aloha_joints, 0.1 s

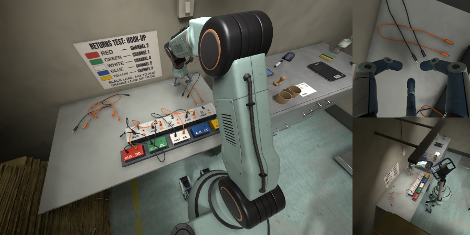R joints -3 31 84 -20 49 -158, 594 -34 987, 18 -25 -95, -97 10 -21, 40, tips 0 -28 133, 24 14 133, -24 14 132. Torso joints 268. Base. Camera 39 189 1503, 51 -17 -85, -31 -95 0
[-0.051, 0.534, 1.462, -0.355, 0.857, -2.753, 0.28, 0.000, -0.028, 0.133, 0.024, 0.014, 0.133, -0.024, 0.014, 0.132, 0.268, 0.000, 0.000, 0.000]

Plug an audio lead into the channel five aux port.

[-0.010, 0.592, 1.457, -0.257, 0.793, -2.772, 0.29, 0.000, -0.029, 0.133, 0.024, 0.014, 0.133, -0.024, 0.013, 0.133, 0.268, 0.000, 0.000, 0.000]
